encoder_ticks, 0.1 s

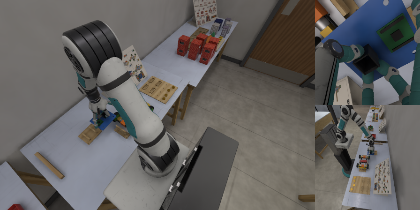R joints 9 27 117 1 36 -10, 521 -66 1004, 0 1 -100, 100 0 0, 24, tips 0 -22 146, 89 -29 145, 11 16 146, -10 16 146, -89 -29 145. Torso joints 799. Base. Camera -17 126 1735, 32 -49 -81, -83 -55 0
2147,2358,3379,2061,2453,1937,24,0,-22,146,89,-29,145,11,16,146,-10,16,146,-89,-29,145,799,0,0,2048

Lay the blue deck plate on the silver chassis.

2220,2333,3422,2056,2438,1868,9,0,-5,137,89,-29,145,7,3,139,-8,2,140,-89,-29,145,799,0,0,2048
